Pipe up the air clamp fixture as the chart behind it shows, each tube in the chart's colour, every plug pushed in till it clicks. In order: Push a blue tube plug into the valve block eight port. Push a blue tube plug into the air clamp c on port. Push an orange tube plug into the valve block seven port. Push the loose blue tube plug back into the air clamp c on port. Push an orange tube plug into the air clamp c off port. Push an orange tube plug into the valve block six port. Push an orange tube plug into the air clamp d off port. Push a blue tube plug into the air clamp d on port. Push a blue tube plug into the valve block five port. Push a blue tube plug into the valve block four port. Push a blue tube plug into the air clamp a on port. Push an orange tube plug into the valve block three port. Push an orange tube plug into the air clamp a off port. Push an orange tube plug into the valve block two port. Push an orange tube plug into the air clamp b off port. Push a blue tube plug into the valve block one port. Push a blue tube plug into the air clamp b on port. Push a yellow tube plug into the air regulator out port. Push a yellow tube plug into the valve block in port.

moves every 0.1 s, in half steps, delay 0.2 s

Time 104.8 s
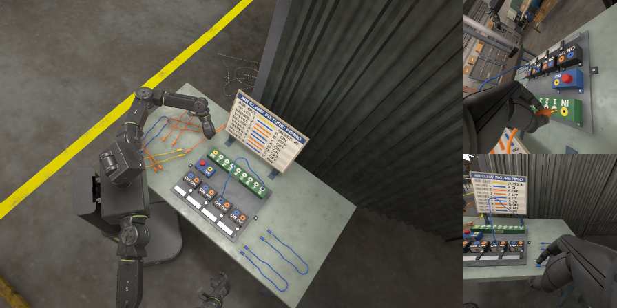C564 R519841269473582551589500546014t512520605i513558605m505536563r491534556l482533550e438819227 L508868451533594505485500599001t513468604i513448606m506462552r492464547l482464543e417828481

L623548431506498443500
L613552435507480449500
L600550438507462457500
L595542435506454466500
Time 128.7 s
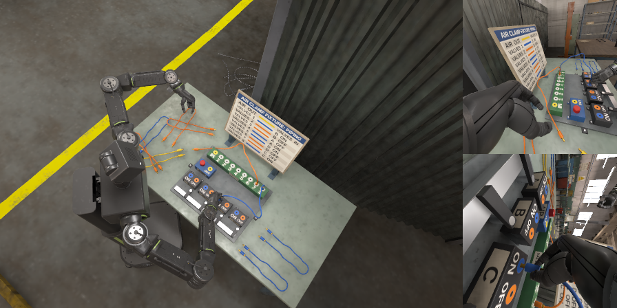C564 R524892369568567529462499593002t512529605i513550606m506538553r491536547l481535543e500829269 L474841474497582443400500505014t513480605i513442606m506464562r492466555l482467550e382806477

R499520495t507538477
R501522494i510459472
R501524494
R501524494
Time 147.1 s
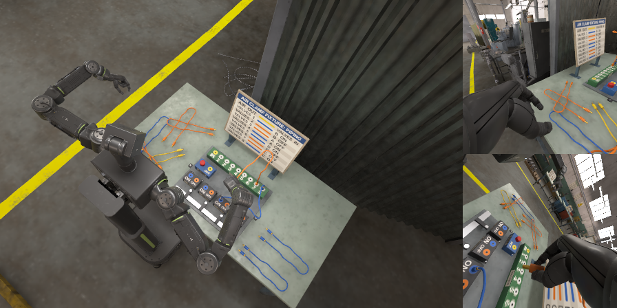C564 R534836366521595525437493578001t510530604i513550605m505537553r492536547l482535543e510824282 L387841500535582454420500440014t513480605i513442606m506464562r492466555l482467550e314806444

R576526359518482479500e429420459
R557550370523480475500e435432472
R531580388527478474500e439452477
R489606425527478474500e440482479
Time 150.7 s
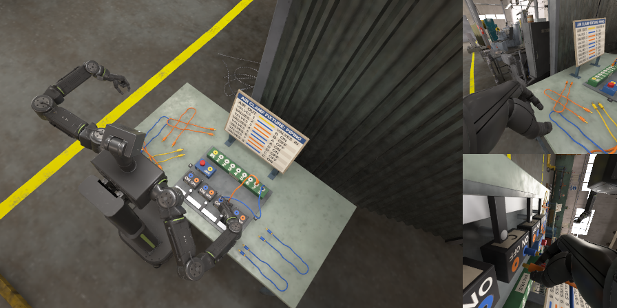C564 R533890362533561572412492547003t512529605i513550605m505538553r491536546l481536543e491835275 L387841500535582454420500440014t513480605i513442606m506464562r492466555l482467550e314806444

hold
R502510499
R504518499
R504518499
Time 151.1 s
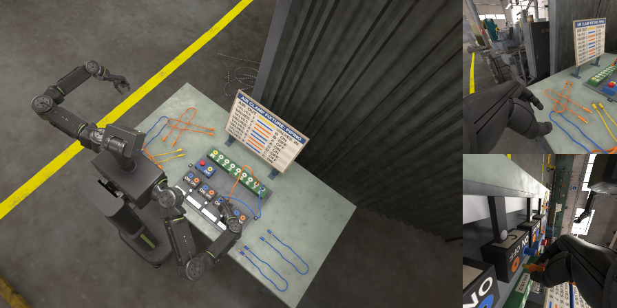C564 R533890362533561572412492547003t511529605i513550605m505538553r491536546l481536543e491835275 L387841500535582454420500440014t513480605i513442606m506464562r492466555l482467550e314806444

R503512497
R501508497
R499508498
R497508499
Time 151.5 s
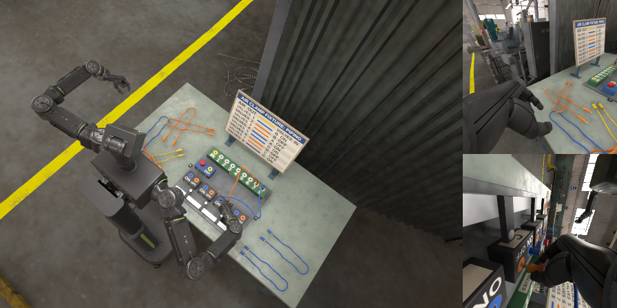C564 R534892362533561572412492547003t511529605i513550605m505538553r491536546l481536543e491836276 L387841500535582454420500440014t513480605i513442606m506464562r492466555l482467550e314806444

R500508500e497512503
R500506500
hold
hold
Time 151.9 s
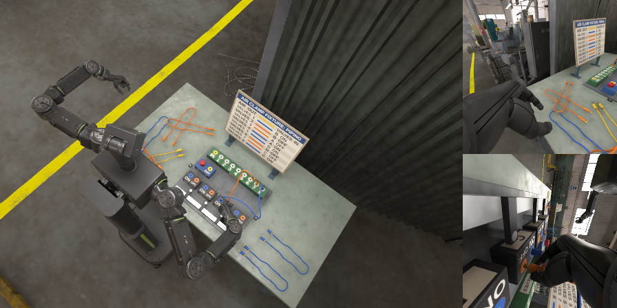C564 R533894362533561572412492547003t511529605i513550605m505538553r491536546l481536543e491837276 L387841500535582454420500440014t513480605i513442606m506464562r492466555l482467550e314806444

hold
Rt503522491i504478490
hold
Rt504525489i505475488
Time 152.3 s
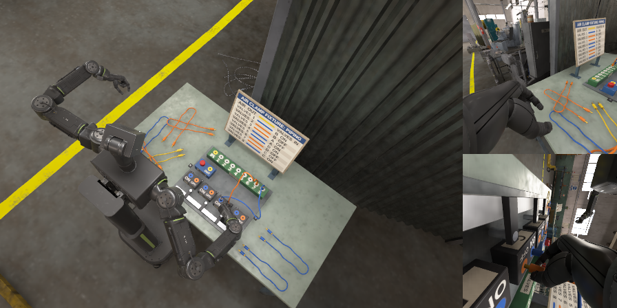C564 R533894362533561572412492547002t511529605i513550605m505538553r491536546l481536543e491838276 L387841500535582454420500440014t513480605i513442606m506464562r492466555l482467550e314806444

R499502496499500498500t503520492i504480491
R498504494i504480492
R500510494t503521491i504478490
R501514496t504525489i505475488
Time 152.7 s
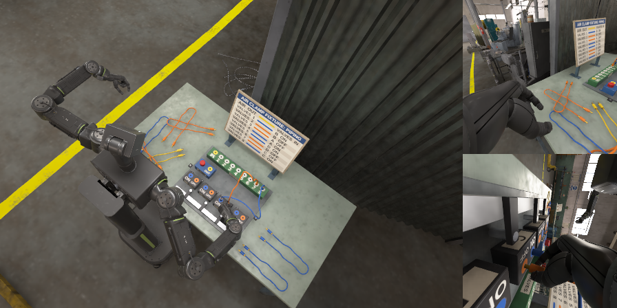C564 R533894362533561572412493547002t511529605i513550605m505538553r491536546l481536543e491838276 L387841500535582454420500440014t513480605i513442606m506464562r492466555l482467550e314806444

R503520497t505528486i506471484
R503522497t507531484i507468481
R503524497t508534481i508465478
R503524497t510536478i509462474
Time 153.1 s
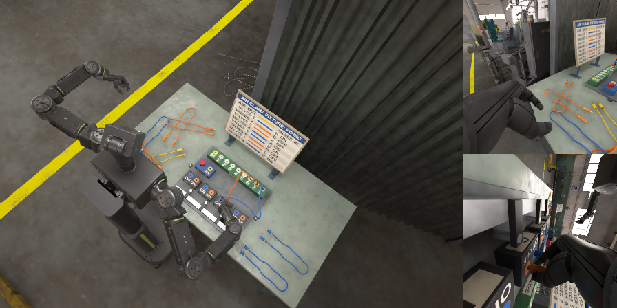C564 R533896361533561572412493547001t508531604i513551606m505538553r491536546l481536543e491838276 L387841500535582454420500440014t513480605i513442606m506464562r492466555l482467550e314806444

hold
Ri509463475
hold
hold
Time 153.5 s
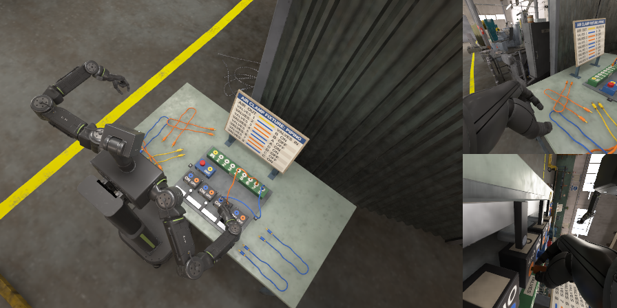C564 R533897361533561572412493547000t504533603i513551605m505538553r491536546l481536543e490839277 L386841500535582454420500440014t513480605i513442606m506464562r492466555l482467550e314806444

R504512501497498499500
hold
hold
hold
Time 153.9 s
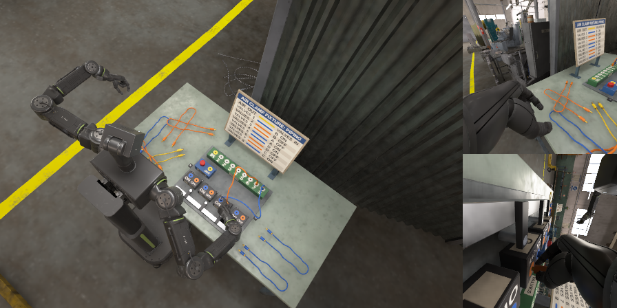C564 R533897361533561572412493546000t503533602i513551605m505538553r491536546l481536543e491840277 L386841500535582454420500440014t513480605i513442606m506464562r492466555l482467550e314806444

hold
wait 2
R506504500t513533481i508463477
R508496499t513530484i508465480
Rt512529485i507467481
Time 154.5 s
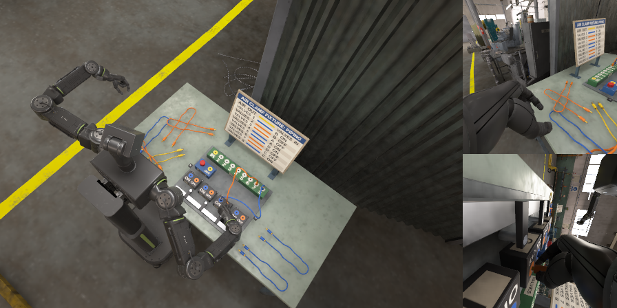C564 R533897361533561572412493546000t503533602i513552605m505538553r491536546l481536543e491839277 L386841500535582454420500440014t513480605i513442606m506464562r492466555l482467550e314806444

R508502499t511527486i507468483
R508510497t509527486i506468483
R508518497t509526487i506469484e496516506
Rt509525488e492522507
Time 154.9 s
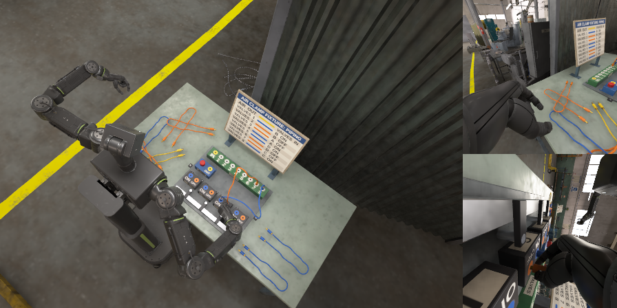C564 R533897361532561572411493546000t506533603i513552606m505538553r491536546l481536543e491839277 L387841500535582454420500439014t513480605i513442606m506464562r492466555l482467550e314806444

R508518499
R508516499
Rt512524489i506470485
hold
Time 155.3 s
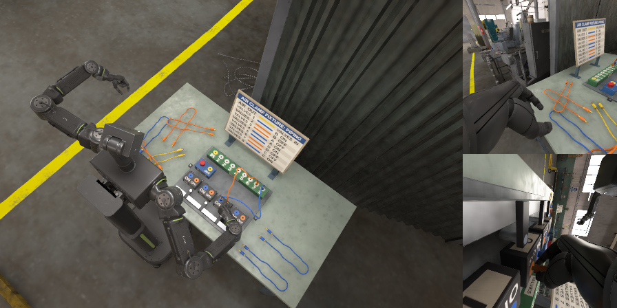C564 R533897361533561572411493546000t503533602i513552606m505538553r491536546l481536543e490841277 L386841500535582454420500440014t513480605i513442606m506464562r492466555l482467550e314806444

hold
R504504501t508516494i504479492
R500496500498500501500t502504499i501495499
R500492500494498500500t500499500i499501500
R498488501489498499500t500499500i498501500
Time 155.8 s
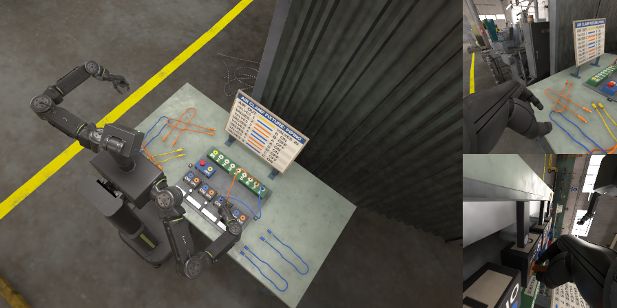C564 R533897361533561572411493546000t503533602i514552606m505538553r491536546l481536543e490842277 L386841500535582454420500440014t513480605i513442606m506464562r492466555l482467550e314806444

R499484503485498499500t500499500i499502500
R497480503483500500500t500498499i499502499
R497482503483500500500t502492500i499505499m500500502r500500501l500499502
R498482505484500501500t506491501i499503499m500499505r500498505
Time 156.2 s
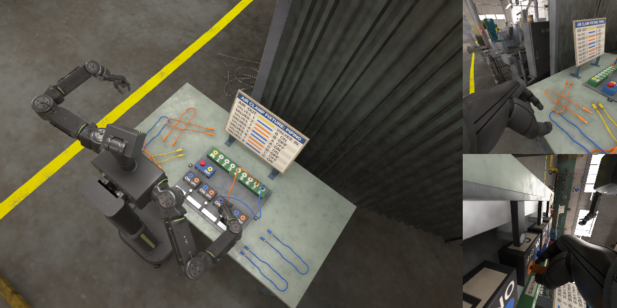C564 R533896361532564569411495546004t504530603i513555606m505538553r491536546l481536543e491838276 L387841500535582454420500440014t513480605i513442606m506464562r492466555l482467550e314806444

Rt507493502i500501500m500499504r500499504l501499503
R501494502494500500500t506497501i500499500m500499505r501499506l501498504
Rm500500503l501499503
Rm500501503r500499504l500500502
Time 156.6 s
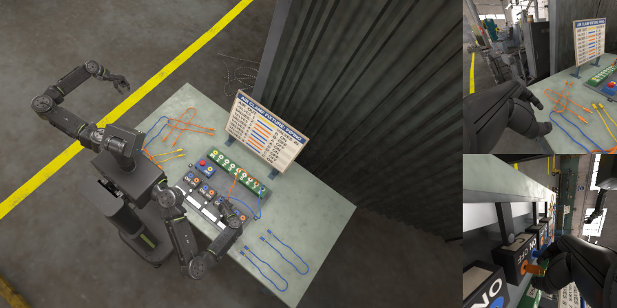C564 R533893362532571563411499546013t509522604i512559605m505537557r491535550l481535545e494833276 L387841500535582454420500440014t513480605i513442606m506464562r492466555l482467550e314806444

Ri500499500m500500502r500500502l500500501
Rt501500501m500500502r500500501l500500501
hold
Rm500500501l500500501
Rm500500501
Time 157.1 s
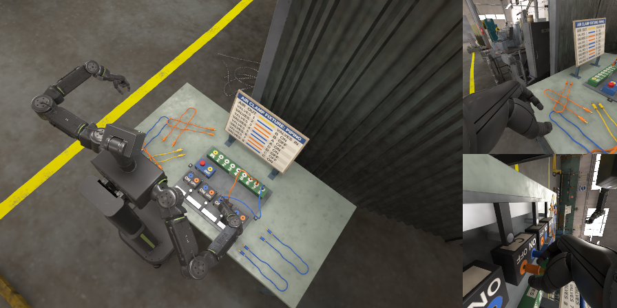C564 R533893362532571562411500546013t512521605i513558605m505537561r492534555l482533549e494833276 L387841500535582454420500440014t513480605i513442606m506464562r492466555l482467550e314806444

R498502501l501499501
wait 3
R501498502
R501498504t500504500i500497500
R501498504t500506500i500495500
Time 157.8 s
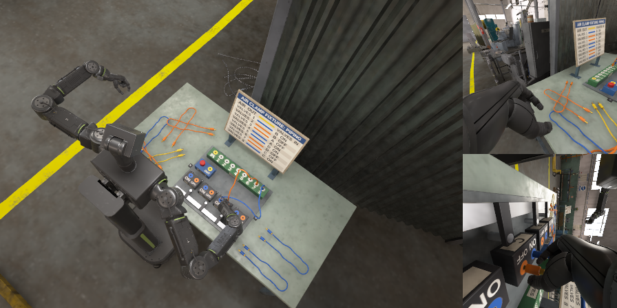C564 R533893362532571562411500546013t512521605i513558605m505537562r492534555l482533550e494833276 L387841500535582454420500440014t513480605i513442606m506464562r492466555l482467550e314806444

Rt500506500i500494500
Rt500506500i500494500
Rt500501500i501494500
Rt500500499
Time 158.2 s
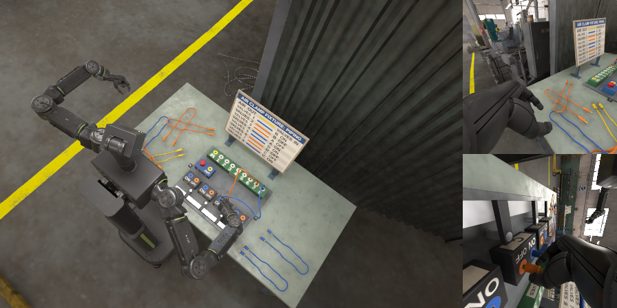C564 R533893362532571562411500546006t513526605i513552606m505537562r492534555l482533550e495833276 L387841500535582454420500440014t513480605i513442606m506464562r492466555l482467550e314806444

Rt501514496i502487496r500500499l500500499
R500500500t503526491i504478490m500500497r500500497l500500498
Rt504533485i506471484
Rl501500498
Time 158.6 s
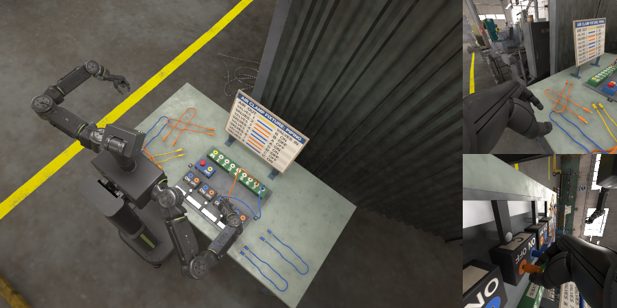C564 R533893363532571562411500546004t512527605i513549606m505537562r492534555l482533549e495833276 L387841500535582454420500440014t513480605i513442606m506464562r492466555l482467550e314806444

Rm500500497r500500498l501501498
Rt504532485r500500498
Ri506471484m500500497r500500498l500500498
hold
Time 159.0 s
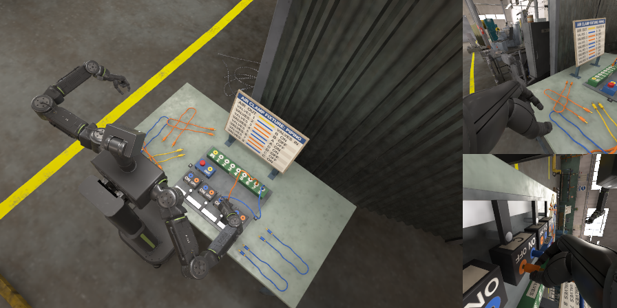C564 R533893363532571562411500546002t512528605i513549606m505537558r492534552l483533547e495833276 L387841500535582454420500440014t513480605i513442606m506464562r492466555l482467550e314806444

Rt504532484m500500498r500500498l500500498
hold
Rm500500498r500501498
hold
R501504497
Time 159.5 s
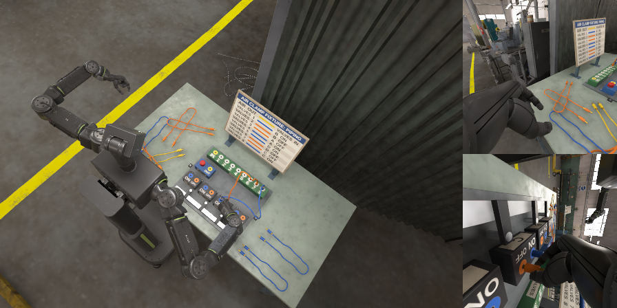C564 R533893363532571562411500546002t512528605i513549606m505537555r492534549l482533544e495833276 L387841500535582454420500440014t513480605i513442606m506464562r492466555l482467550e314806444

R503508497
R503514497m500501499r499501499l500501499
R503518497
R503522497
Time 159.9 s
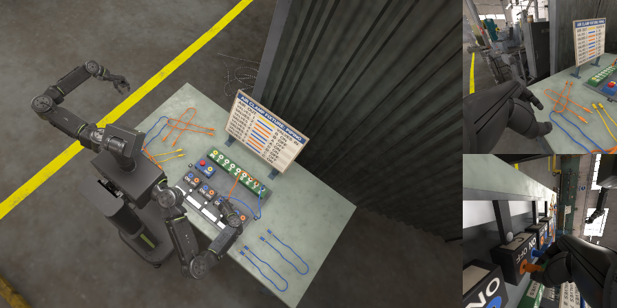C564 R533893362532571562411500546002t511529605i513549606m506537554r492535548l482533544e495833276 L387841500535582454420500440014t513480605i513442606m506464562r492466555l482467550e314806444

R505524496
hold
hold
hold
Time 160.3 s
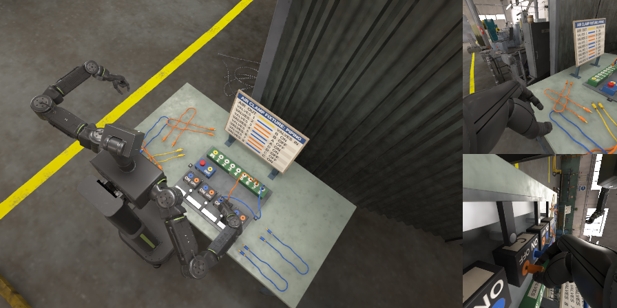C564 R533895362532571563411500546002t507530604i513550606m506538553r491536547l482534543e495834276 L386841500535582454420500440014t513480605i513442606m506464562r492466555l482467550e314806444

hold
hold
hold
hold
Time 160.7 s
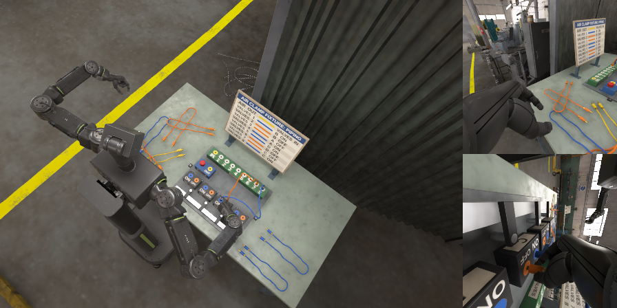C564 R533895362532571563411499546001t506531604i513550606m506538553r491536547l482534543e495834276 L386841500535582454420500440014t513480605i513442606m506464562r492466555l482467550e314806444

hold
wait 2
R506504498
R507496495
R507498495
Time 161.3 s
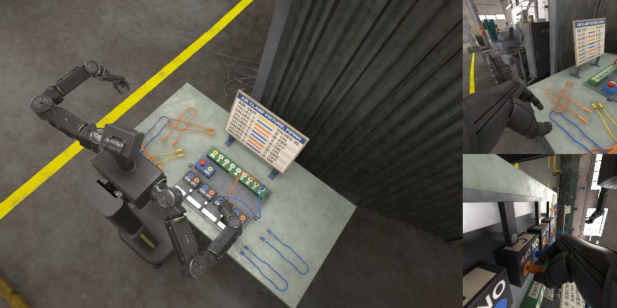C564 R533895362532571563411499546001t506531604i513550606m506538553r491536547l482534543e495834276 L386841500535582454420500440014t513480605i513442606m506464562r492466555l482467550e314806444

R505504496
R503512497
R503518497
R505520496
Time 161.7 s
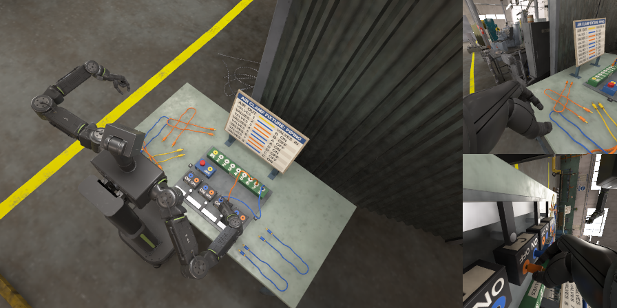C564 R533894362532571563411499546001t508530604i513551606m506538553r491536547l482534543e495833276 L387841500535582454420500439014t513480605i513442606m506464562r492466555l482467550e314806444

R506518498
hold
hold
hold
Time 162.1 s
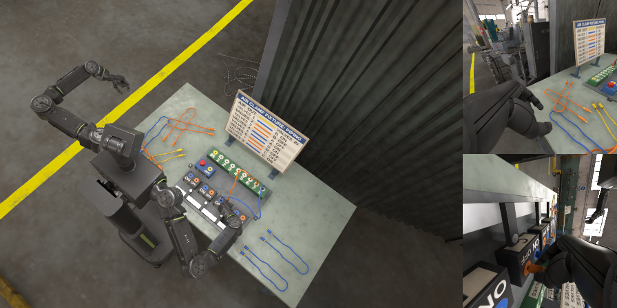C564 R533895361532571563411500546001t506531603i513551606m506538553r491536547l482534543e495834276 L386841500535582454420500440014t513480605i513442606m506464562r492466555l482467550e314806444

hold
hold
hold
R508504497
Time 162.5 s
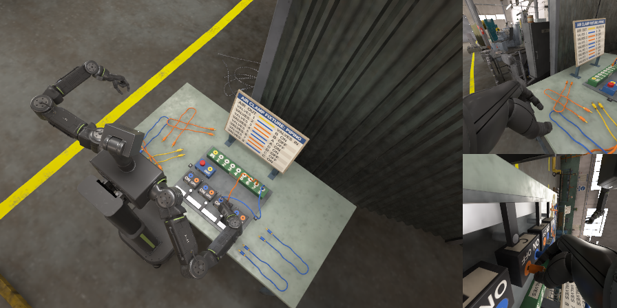C564 R533895361532571563411499546001t505531603i513551606m506538553r491536547l482534543e495834276 L386841500535582454420500440014t513480605i513442606m506464562r492466555l482467550e314806444

R509498495
hold
R508504497
R506512498
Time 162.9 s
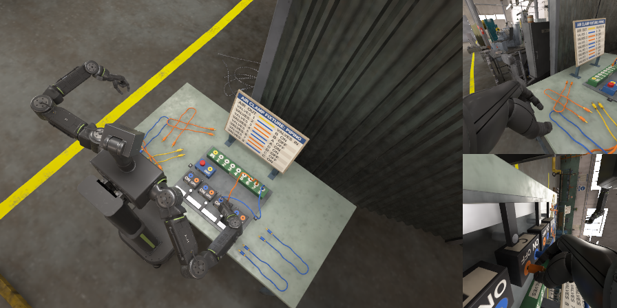C564 R533895361532571563411499546001t507531604i513551606m506538553r491536547l482534543e495834276 L387841500535582454420500440014t513480605i513442606m506464562r492466555l482467550e314806444

R505518496
R505520496
hold
hold
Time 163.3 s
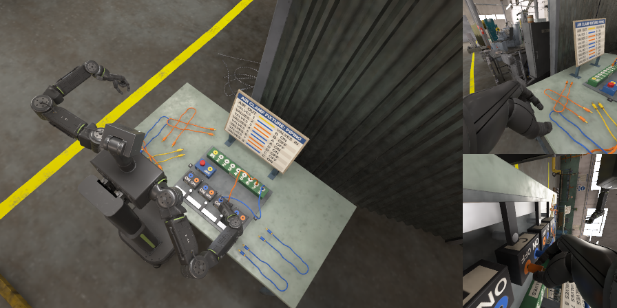C564 R533895361532571563411499546001t507531604i513551606m506538553r491536547l482534543e495834276 L386841500535582454420500440014t513480605i513442606m506464562r492466555l482467550e314806444

hold
hold
R504502501
R503494501
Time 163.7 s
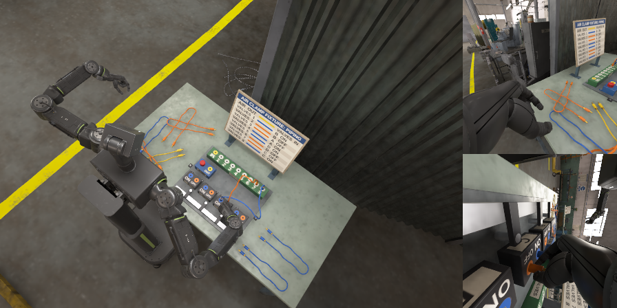C564 R533896361532571563411499546001t507531604i513551606m506538553r491536547l482534543e495834277 L387841500535582454420500440014t513480605i513442606m506464562r492466555l482467550e314806444

R503492501
R503494501
hold
hold
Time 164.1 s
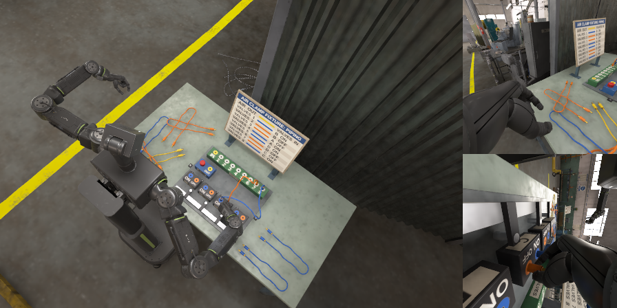C564 R533895361532571562411499546001t509531604i513551606m506538553r491536547l482534543e495834276 L387841500535582454420500440014t513480605i513442606m506464562r492466555l482467550e314806444

hold
hold
hold
E491499
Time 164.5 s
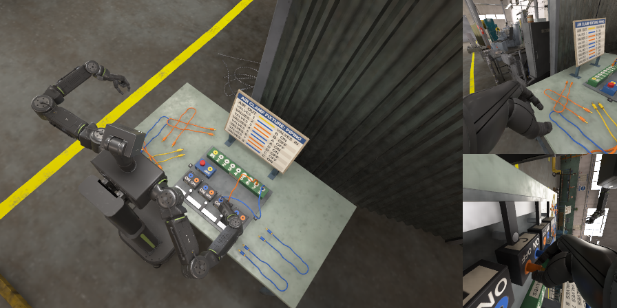C564 R533895362532571562411500546002t510530604i513551606m506538553r491536547l482534543e495833276 L387841500535582454420500440014t513480605i513442606m506464562r492466555l482467550e314806444

E469498
E438495
E405493
E378491
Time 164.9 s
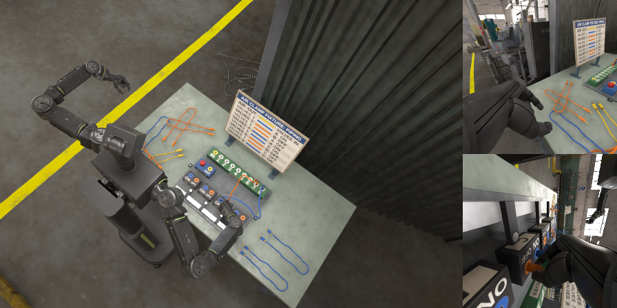C564 R533895362532571562411500546002t510530604i513551606m506538553r491536547l482534543e495833276 L387841500535582454420500440014t513480605i513442606m506464562r492466555l482467550e314806444

E361490
E356489
E364489
E384491
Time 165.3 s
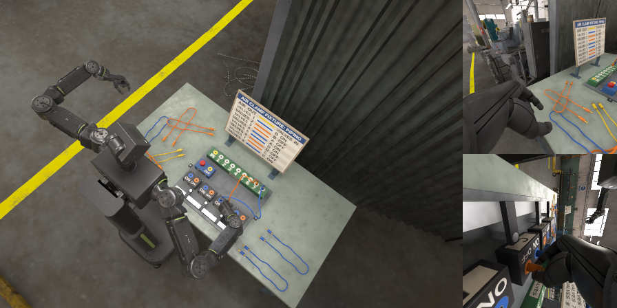C564 R533895362532571562411500546002t510530604i513551606m506538553r491536547l482534543e495833276 L387841500535582454420500440014t513480605i513442606m506464562r492466555l482467550e314806444

E415494
E450496
hold
hold
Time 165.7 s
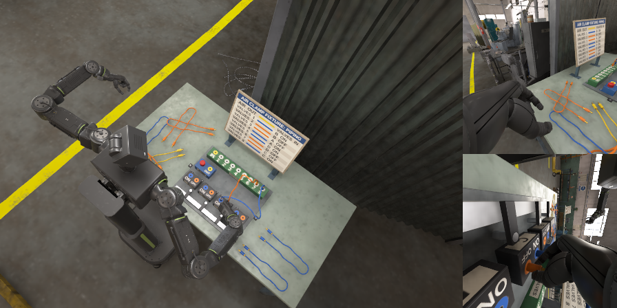C564 R533895362532571562411500546002t510530604i513551606m506538553r491536547l482534543e495833276 L387841500535582454420500440014t513480605i513442606m506464562r492466555l482467550e314806444

hold
hold
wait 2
R502500500t506529486l500501500 L511506493507504491500
R500500498t505519492i504478490m500499502r500500501l500500501 L526514487515510478500
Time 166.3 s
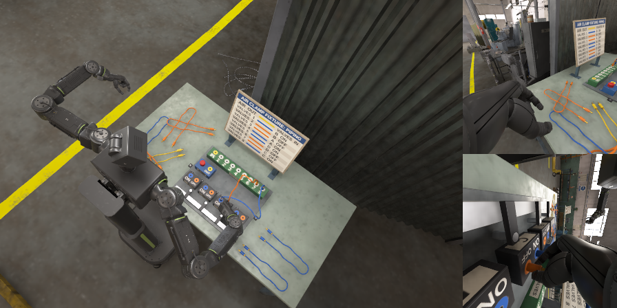C564 R533895362532571562411500546002t510530604i513551606m506538553r491536547l482534543e495833276 L387841500535582454420500440014t513480605i513442606m506464562r492466555l482467550e314806444

R499494494t503502498i500495497m500499503r500499503l501499504 L553530474521522462500
R495486487t503491500i500506499m500497506r500498507l501497505 L581544465524532452500
R490474479t503491500i500507499m500499507l500499505 L608560458517540458500
R484458468t502491501i500507500 L624570452508546467500
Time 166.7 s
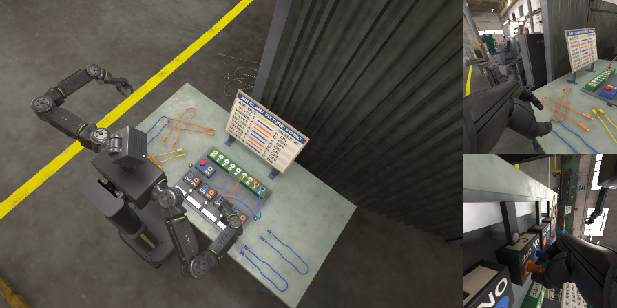C564 R533895361532571562411500546003t511528604i513552606m506537555r491535550l482534545e495833276 L393844498542580458417516447014t513480605i513442606m506464562r492466555l482467550e314807443

R477424455500502500500t500496500i500504500r500500502l500500501 L635576447500552480500
R474388447498508502500i500501500m500500502l500500501e417464466 L639580446495554489500
R479356453493524505500t499501500 L641580446493554495500
R485338470489542509500i500499500 L641582446492554499500
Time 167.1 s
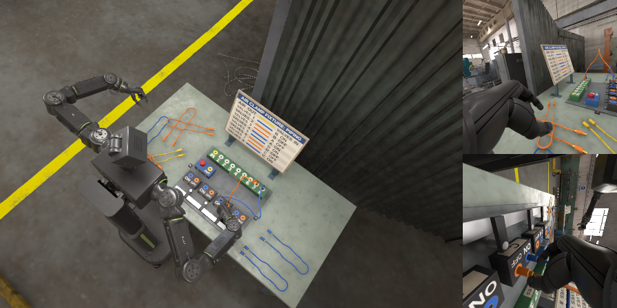C564 R531886356533571562412500547015t513520604i513559605m506536562r491534555l482533549e489831273 L413855490544574449410533471014t513480605i513442606m506464562r492466555l482467550e321812455

R497330492484558512500 L639588448494556503500
R507328509482570516500 L633596449495556511500e660586577
R518334522481574522500 L620612456495556524500e671598554
R525340531483576528500 L603626462496554534500
